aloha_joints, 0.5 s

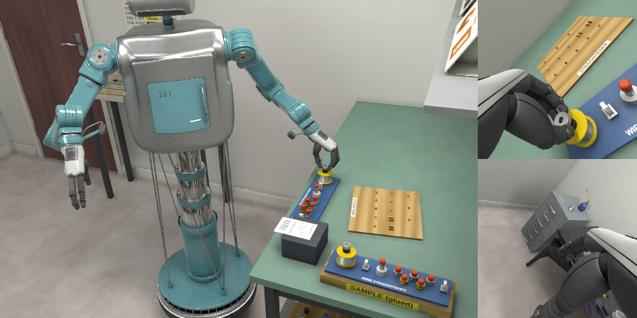R joints 31 35 -15 116 31 -95 26, 492 -283 1081, 0 0 -100, 100 0 0, 96, tips 15 -12 123, 21 106 124, 4 106 125. L joints -36 21 29 126 4 -72 54, 222 501 905, 0 0 -100, -51 -86 0, 16, tips 17 -31 124, 24 -62 125, 7 -62 126. Torso joints 429. Base. Camera 1627 84 1778, -87 6 -49, 11 99 -7
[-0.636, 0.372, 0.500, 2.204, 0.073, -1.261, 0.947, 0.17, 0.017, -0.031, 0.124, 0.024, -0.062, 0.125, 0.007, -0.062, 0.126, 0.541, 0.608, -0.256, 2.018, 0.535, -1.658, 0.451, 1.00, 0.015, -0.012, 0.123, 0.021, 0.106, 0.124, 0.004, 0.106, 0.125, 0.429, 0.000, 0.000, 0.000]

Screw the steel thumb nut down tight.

[-1.017, 0.716, 0.593, 2.069, 0.704, -0.630, 0.328, 0.02, 0.016, -0.043, 0.121, 0.023, -0.056, 0.124, 0.006, -0.055, 0.123, 0.541, 0.609, -0.255, 2.019, 0.536, -1.658, 0.451, 1.00, 0.015, -0.012, 0.123, 0.021, 0.106, 0.124, 0.004, 0.106, 0.125, 0.429, 0.000, 0.000, 0.000]
